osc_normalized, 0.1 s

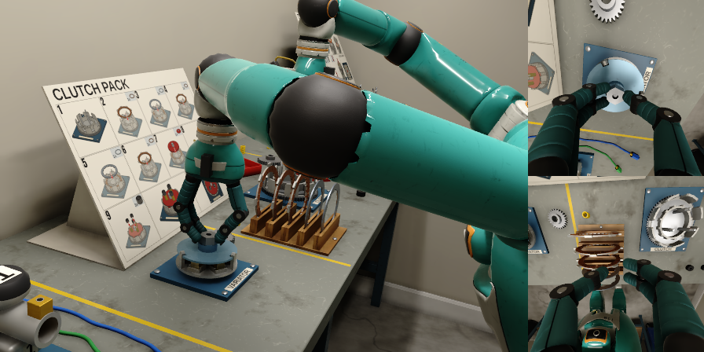R 497 -117 184, 0 0 -100, -4 -100 0, 20, tips 0 -19 145, 12 18 146, -12 18 147. L 559 162 72, 0 0 -100, -100 -6 0, 17, tips 0 17 145, 12 -16 146, -12 -17 146. Base. Camera 277 854 406, 27 -91 -30, -95 -31 10

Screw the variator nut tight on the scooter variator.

[0.000, 0.000, 0.000, 0.000, 0.000, 0.000, 0.69, 0.000, 0.000, 0.000, 0.000, 0.000, 0.000, 0.000, 0.000, 0.000, 0.000, 0.000, 0.000, 0.002, -0.005, -0.322, 0.97, 0.000, 0.011, 0.006, 0.000, 0.000, 0.000, 0.000, -0.007, 0.004, 0.000, 0.000, 0.000]
